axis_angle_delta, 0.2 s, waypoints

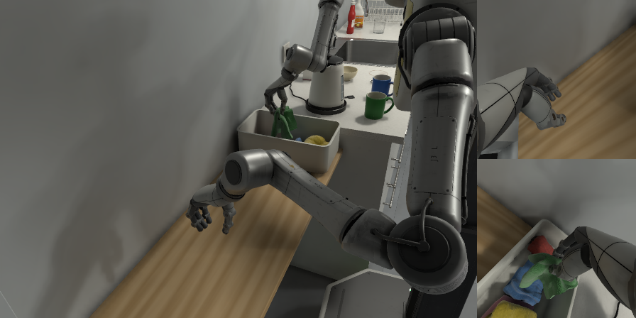R 532 -248 182, -17 0 -98, 98 -1 -17, 7, tips 17 40 134, 24 62 135, 6 64 135, -12 60 131. L 481 430 203, 0 0 -100, -99 14 0, 40, tips 14 -23 134, 25 -78 136, 7 -79 135, -11 -79 131. Camera 139 1014 818, 35 -77 -54, -92 -38 -6

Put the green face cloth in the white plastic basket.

right position: -1.9 -0.2 -0.3; rotation: -0.05 1.00 0.08 6.1; gripper: 0.0; thumb: 0.2 2.0 -0.7; index: -0.1 -1.0 -0.3; middle: 0.0 -0.5 -0.2; ring: 0.0 -0.1 0.0
left position: 0.0 0.0 0.0; gripper: 4.0; thumb: 0.0 0.0 0.0; index: 0.0 0.0 0.0; middle: 0.0 0.0 0.0; ring: 0.0 0.0 0.0
